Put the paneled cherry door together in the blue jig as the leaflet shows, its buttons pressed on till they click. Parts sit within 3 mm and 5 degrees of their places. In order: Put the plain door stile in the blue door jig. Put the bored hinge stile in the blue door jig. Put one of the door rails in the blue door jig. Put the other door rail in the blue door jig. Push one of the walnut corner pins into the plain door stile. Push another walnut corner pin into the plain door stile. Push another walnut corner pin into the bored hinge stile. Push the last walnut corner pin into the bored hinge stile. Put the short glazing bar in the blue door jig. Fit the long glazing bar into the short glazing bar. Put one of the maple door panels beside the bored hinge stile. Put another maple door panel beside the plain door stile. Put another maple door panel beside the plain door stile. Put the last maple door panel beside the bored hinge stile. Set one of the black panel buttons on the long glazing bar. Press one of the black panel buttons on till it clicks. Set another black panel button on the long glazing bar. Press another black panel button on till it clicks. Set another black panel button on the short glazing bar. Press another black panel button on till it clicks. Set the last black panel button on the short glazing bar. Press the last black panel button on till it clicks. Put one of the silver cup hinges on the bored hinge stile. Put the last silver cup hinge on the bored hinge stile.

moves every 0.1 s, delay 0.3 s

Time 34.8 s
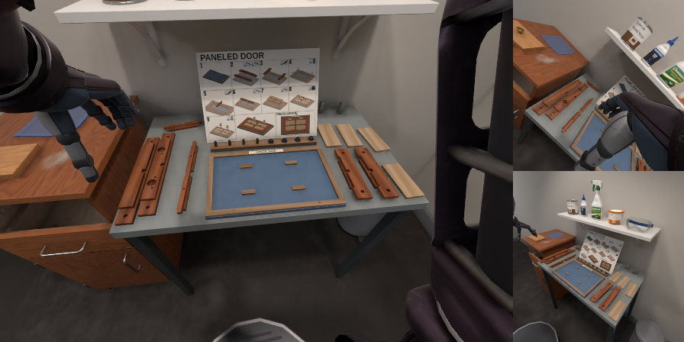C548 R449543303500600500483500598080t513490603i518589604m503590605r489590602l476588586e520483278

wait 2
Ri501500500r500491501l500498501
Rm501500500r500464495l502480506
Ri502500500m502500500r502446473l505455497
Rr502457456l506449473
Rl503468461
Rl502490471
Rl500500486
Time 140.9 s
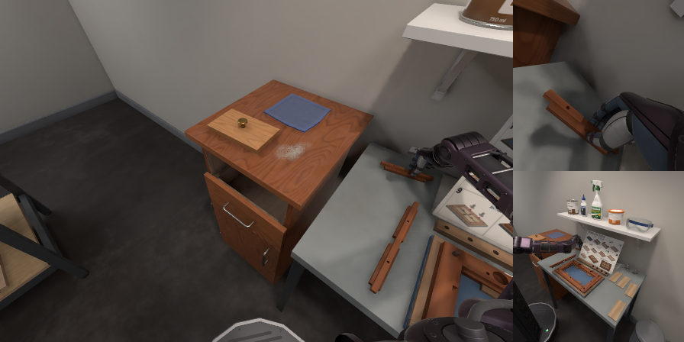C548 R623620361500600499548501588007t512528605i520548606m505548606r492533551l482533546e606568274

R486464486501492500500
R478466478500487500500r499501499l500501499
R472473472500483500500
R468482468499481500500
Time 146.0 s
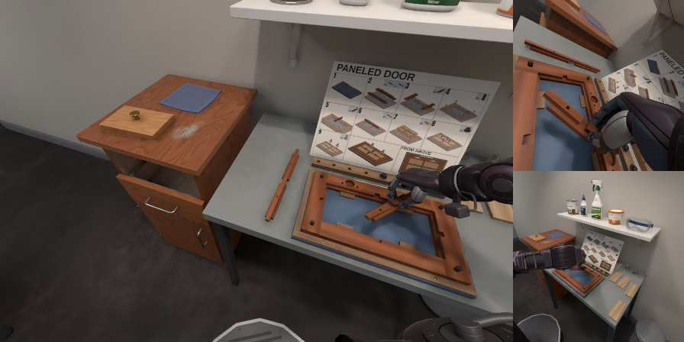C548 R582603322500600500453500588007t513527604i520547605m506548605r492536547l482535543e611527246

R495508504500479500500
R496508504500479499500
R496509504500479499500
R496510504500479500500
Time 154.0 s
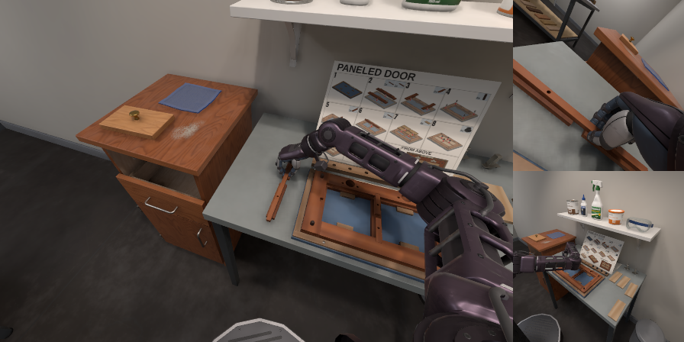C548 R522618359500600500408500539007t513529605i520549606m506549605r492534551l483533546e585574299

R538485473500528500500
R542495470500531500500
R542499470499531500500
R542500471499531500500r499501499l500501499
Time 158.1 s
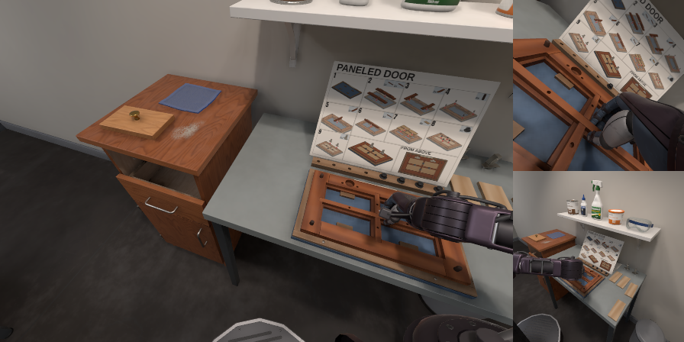C548 R583618319499600502536498593009t513528605i520549606m505549605r491536547l482535543e614542250

Rt500498500i500503500
hold
hold
R499495500m500499500
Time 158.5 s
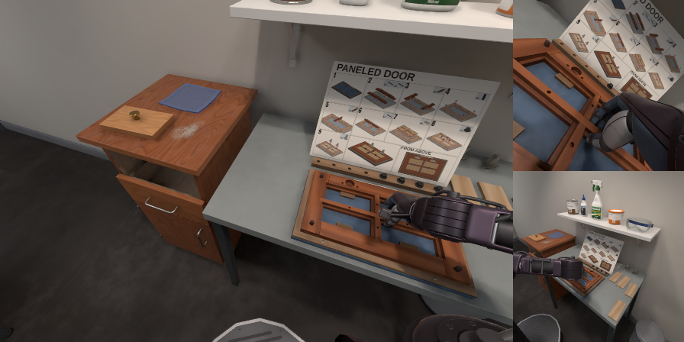C548 R583618319499600502536498593014t512525605i520552606m505553605r491536547l482535543e614542250

R499486500
R508478495499504500500t500489500i500512500m500511500r500499503l500499503
R523476485498512499500t500478499i500523500m500523500
R537481476498519499500t500477499i500523500m500524500l501498503
R546490470498524500500t500485499r500498503l501499503
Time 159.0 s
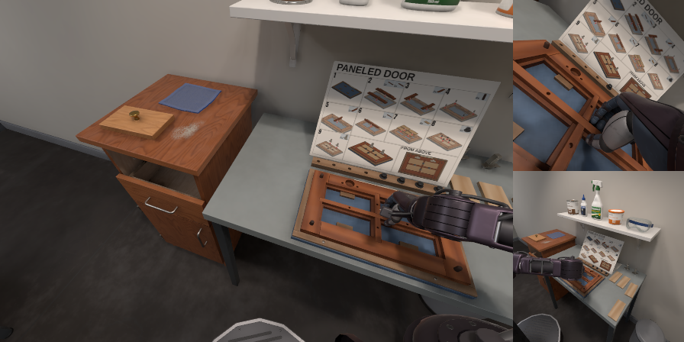C548 R583615318499600502537498593016t512524605i520554606m505553605r491536547l482535543e614540248

R550497467499526500500r500498503l500499503
R550500467500527500500l500500503
R551500467500527500500r500500502e493488474
R550500468499526500500e494491478
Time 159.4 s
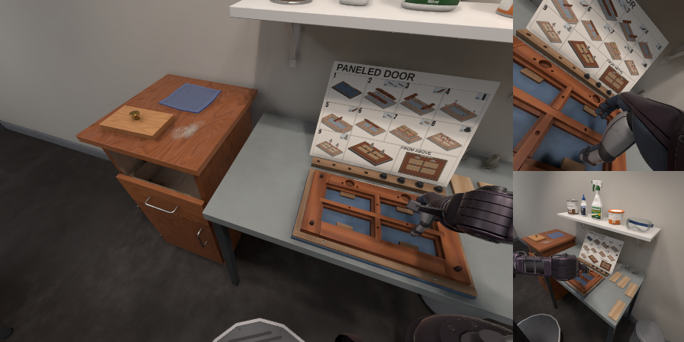C548 R598609309499600500560500580064t512501604i520578606m505578605r491534552l482533547e611530236

R551500467499527500500
R551499467499527499500r500500501
R551499467500527499500
R551499467500527499500r500501501
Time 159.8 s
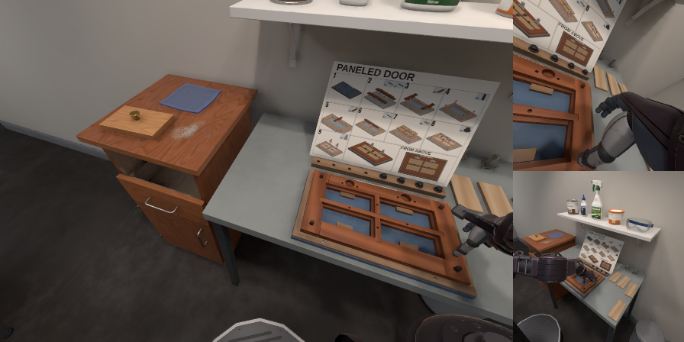C548 R618609296499600500584501554066t512500604i520578606m505579605r491533554l482533550e609526227

R551500467500527499500
R550500468499526500500
R550502468499526500500
R549505469499525499500
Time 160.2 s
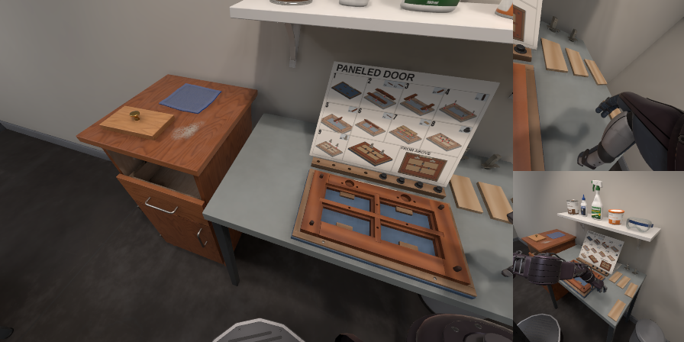C548 R639609283499600501598501520066t512500604i520578606m505579605r492534555l482533550e607524224

R543511472500523499500
R533518479500518499500
R521520486500512499500
R511518494499506499500
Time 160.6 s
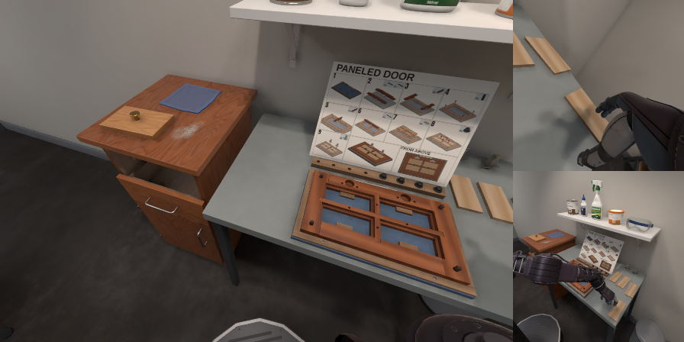C548 R659611270499600500599501485066t512500604i520578606m505579605r492534555l482533550e608526226

R503512498
hold
hold
hold
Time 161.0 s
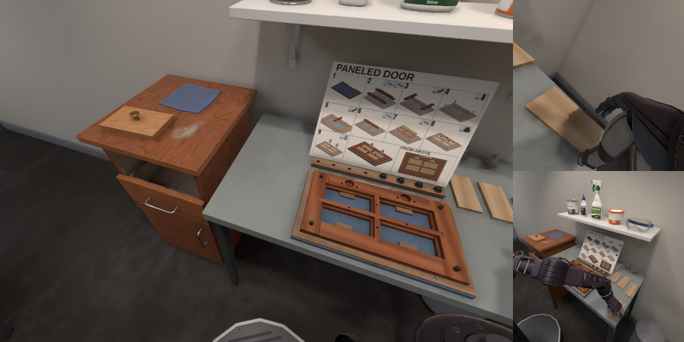C548 R667618265499600500595501470066t512500604i520578606m505579605r492534555l482533550e611531230

R499500501
R499501501500500500500
R499505500
R498509499
R498511499
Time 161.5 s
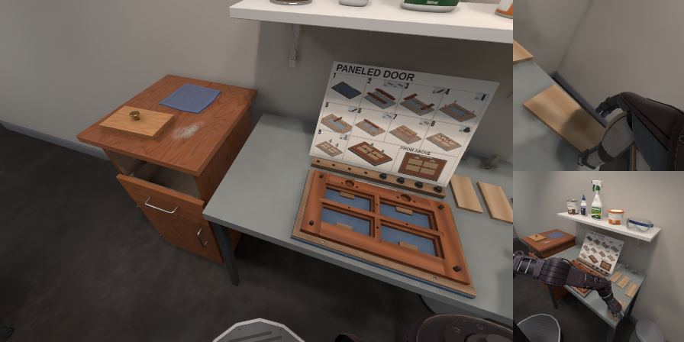C548 R667619265500600500595500470066t512500604i520578606m505579605r492534555l482533550e611531230

R499510500
R499506500
R499502500
hold
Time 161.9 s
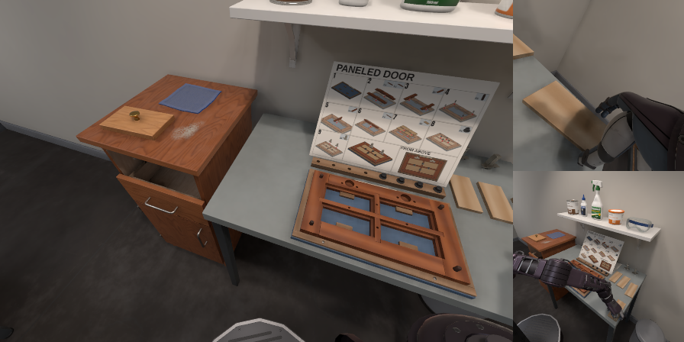C548 R666622264500600500595500470066t512500604i520578606m505579605r492534555l482533550e611533232

Rt500506500i500497500m500495500
hold
Rt500506500i500497500m500495500
Rt500506500i500497500m501500500
Rt500506500i500496500
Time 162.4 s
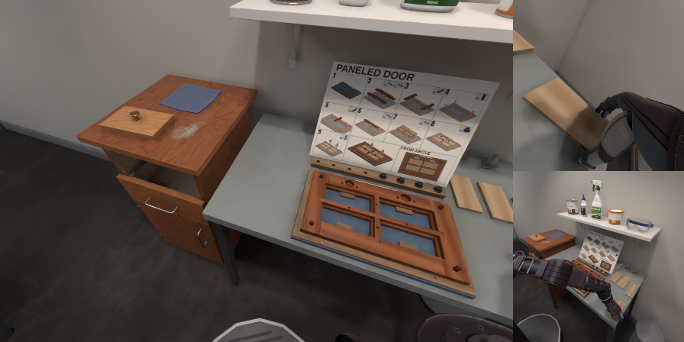C548 R667624264500600500595500470061t512503604i520577606m505576605r492534555l482533550e612534232

Rt500501500i500501500
Rt500504500i500499500m499497500
Rt501509500i500496500m499494500r500500498l500500498
Rt501511499i499494500m499493499l501500498
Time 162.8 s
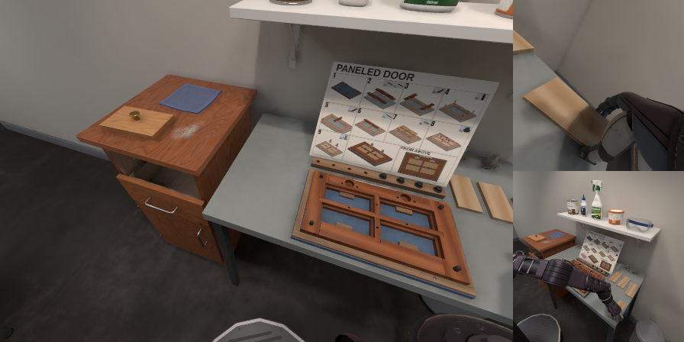C548 R667624264500600500595500470056t512507604i520575606m506576605r492534555l482533550e612534232

Rm500493499r500500498
Rr500500498l501501498
R498498501i500494500r500500498
R498494501t501510500r500500498l500500498
R498486501
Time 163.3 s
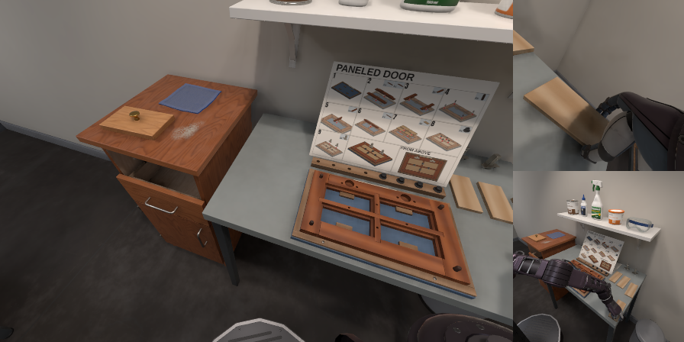C548 R667624264500600500595500470054t513508604i520575605m505576605r492534553l483533547e612534232

R497478501r500500498l500500498
R488470508500495500500e493485486
R477465516500490500500e491483483
R465471525500484500500t500511499r500501498l500501498
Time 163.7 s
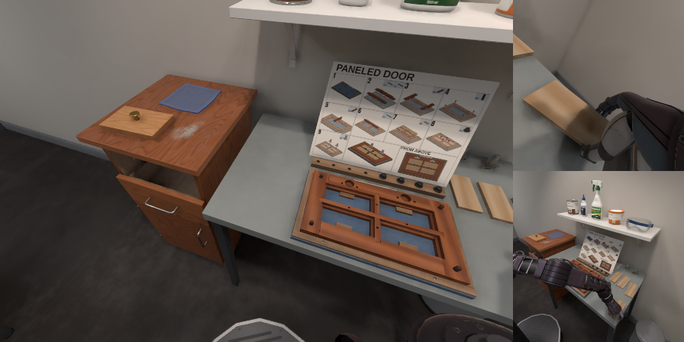C548 R666619264500600500595500470054t513508604i520575605m505575605r492534551l482533545e611531230

R457481530500481500500
R454491533500479500500
R453497534500478500500
R453499534500478500500r500501499
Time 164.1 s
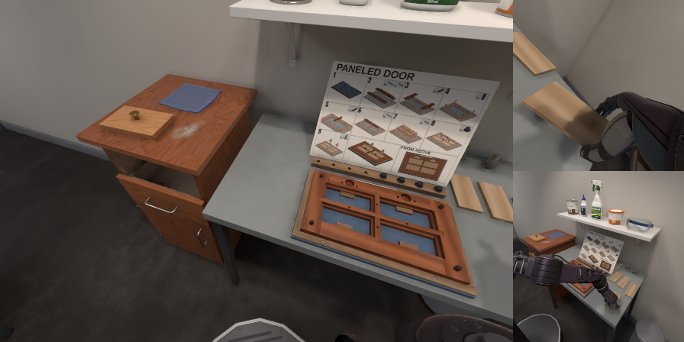C548 R657608271500600500599500485054t513508605i520575605m505575605r492534549l482534544e608526225

R453500533500479501500
R453500534500479501500
R453500534500478501500
R454500533501478500500
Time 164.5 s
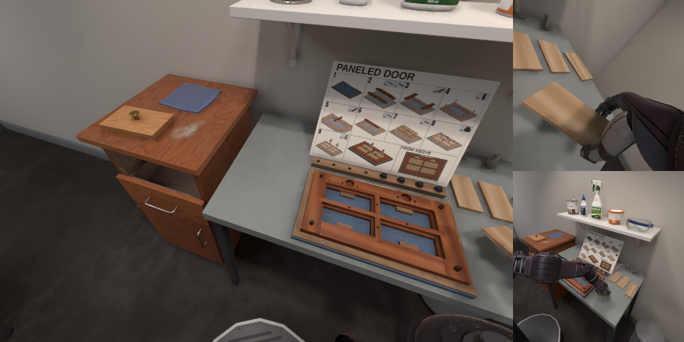C548 R637607286500600500598500518054t513508604i520575605m505575605r492535547l482535543e608524226

R453500533501479500500
R453499533500479500500
R453499534500478501500
R453500533500478501500
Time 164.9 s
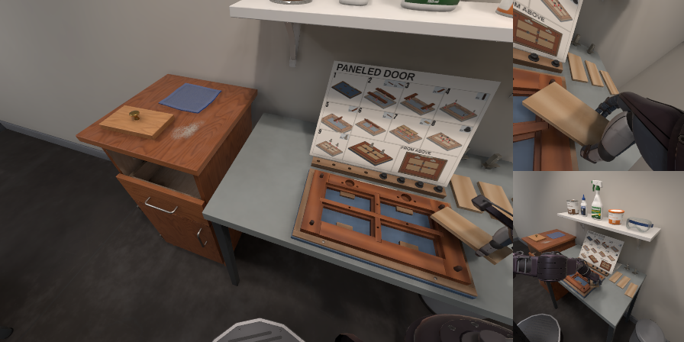C548 R619607299500600500589500545054t513508604i520575605m505575605r492536547l482535543e610527232

R453500533500478500500
R453500533500479500500
R453500534501479500500
R453500533501479501500
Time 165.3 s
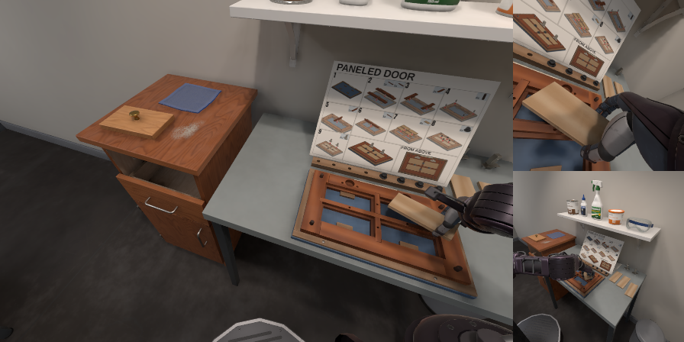C548 R601607312500600499572501570054t513508604i520575605m505575605r492536547l482535543e612533241

R455500532500479500500
R459502529500481500500
R465505524500484500500
R477509516501490501500
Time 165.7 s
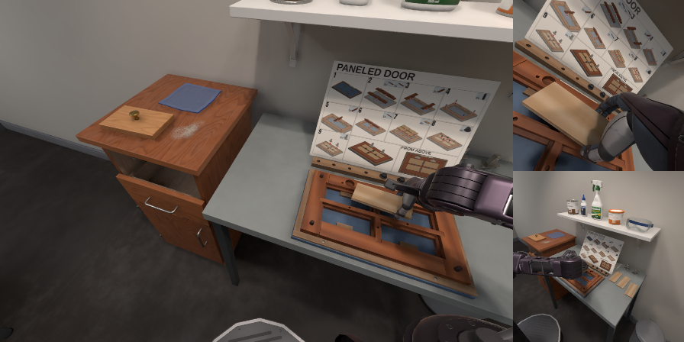C548 R583607324500600499549501587054t513508604i520575605m505575605r492536547l482535543e613543254

R487510508501494501500
R495507502
hold
R499500500
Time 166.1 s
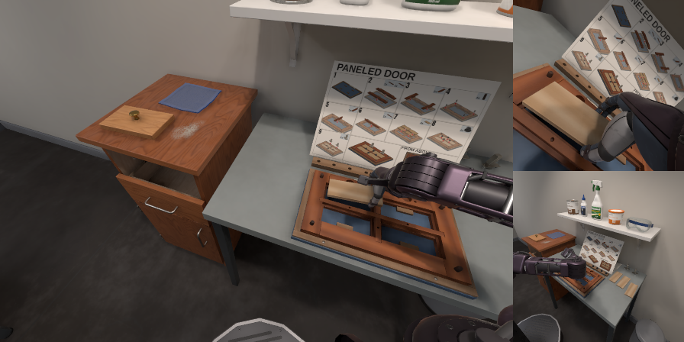C548 R573610331500600500535501594054t513508604i520575605m505575605r492536547l482535543e612551262

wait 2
R499500499500502501500
R499502499500503503500
R499505499
R499507499
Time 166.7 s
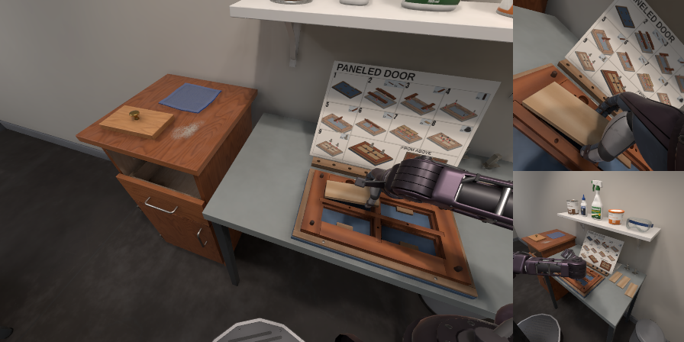C548 R572611332499600500534500594054t513508604i520575605m505575605r492536547l482535543e612552263

R499507499
R499506500
R499504500
hold
